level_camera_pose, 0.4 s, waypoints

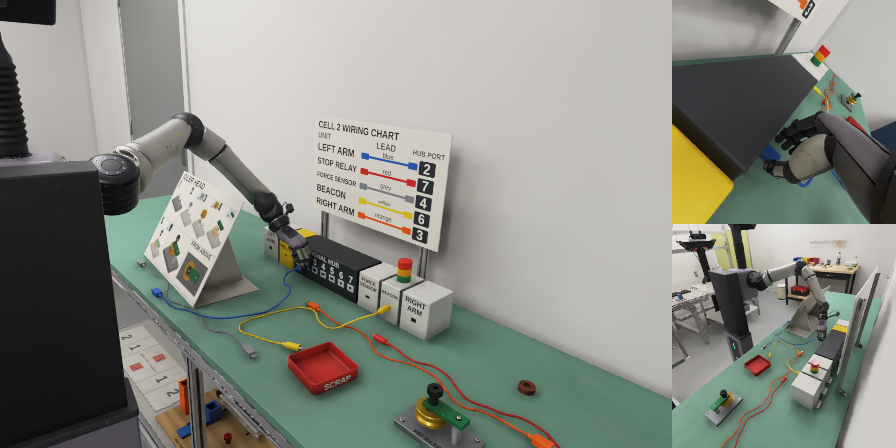R -79 525 1205, 16 98 15, 75 -2 -66, 25, tips 13 20 104, 18 58 106, 3 59 105, -11 59 103. Base. Camera 585, 1 32 95, 100 -4 0
R480631551516598515575498434025t500500500i500500500m500500500r500500500 B500500500

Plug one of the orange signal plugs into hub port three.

R475592545528593524589484457026
